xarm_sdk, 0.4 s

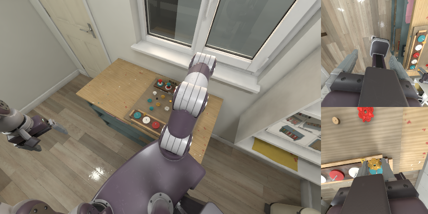R 146 -382 91, 0 0 -100, -95 -31 0, 40. L 415 176 395, 0 0 -100, 0 -100 0, 94. Base. Head -43 57. Camera -8 -49 887, 40 -37 -84, -68 -73 0
right.set_servo_cartesian([145.9, -381.7, 90.6, -180.0, 0.0, -71.8])
right.set_gripper_position(363)
left.set_servo_cartesian([414.5, 176.3, 394.9, -179.9, 0.1, 0.0])
left.set_gripper_position(850)
base.move(0.0, 0.0, 0.0)
head.move(-42.7, 57.3)

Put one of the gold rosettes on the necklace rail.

right.set_servo_cartesian([136.7, -350.7, 87.0, -180.4, -0.1, -72.3])
right.set_gripper_position(309)
left.set_servo_cartesian([414.3, 176.3, 395.0, -180.0, 0.0, 0.0])
